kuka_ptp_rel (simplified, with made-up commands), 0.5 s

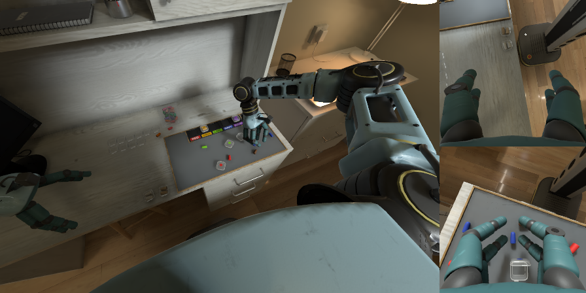R joints 91 52 -112 93 100 -97 -72, 390 -310 53, -47 -17 -87, -36 93 1, 18, tips 19 -17 131, 19 17 131, -19 17 131, -19 -17 131. L joints 118 94 -117 124 -68 83 -161, 346 294 164, -7 -42 -91, -99 17 -1, 112, tips 19 66 131, 19 -66 131, -19 -66 131, -19 66 131. Torso joints 626. Base. Head -22 57. Camera 118 -26 563, 50 -20 -84, -37 -93 0

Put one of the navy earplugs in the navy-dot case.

R: PTP_REL {A1 -2.62, A2 -1.39, A3 -0.39, A4 -1.84, A5 -1.44, A6 2.45, A7 -0.17}
R: GRIP(9.1)
R: SET_thumb({thumb_x 0.0, thumb_y 4.2, thumb_z -0.1})
R: SET_index({index_x 0.0, index_y -5.3, index_z 0.3})
R: SET_middle({middle_x 0.0, middle_y -5.5, middle_z 0.1})
R: SET_ring({ring_x 0.0, ring_y 5.4, ring_z -0.1})
